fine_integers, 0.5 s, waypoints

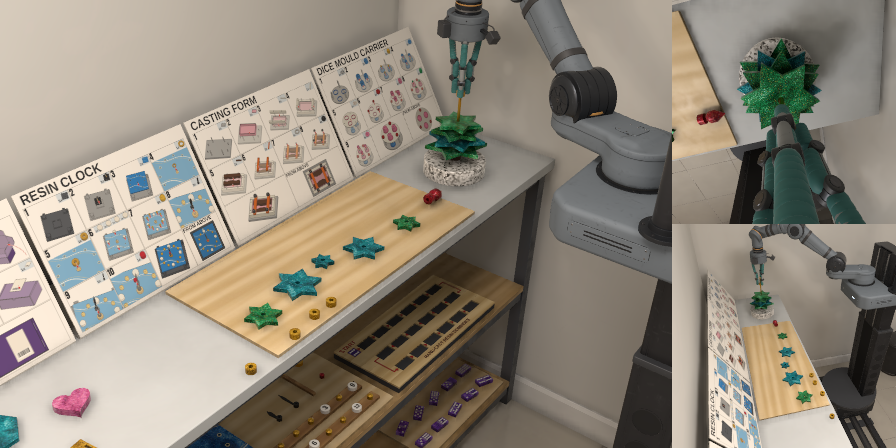R 618 -269 233, 0 1 -100, 49 -87 0, 20. Base. Camera -415 1504 1075, 54 -66 -52, -78 -63 1
61800,-26872,23296,-30318,-8005,-59,2005,0,0,0

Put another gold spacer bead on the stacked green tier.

61798,-26853,16860,-30368,-8018,-56,1561,0,-4,-1
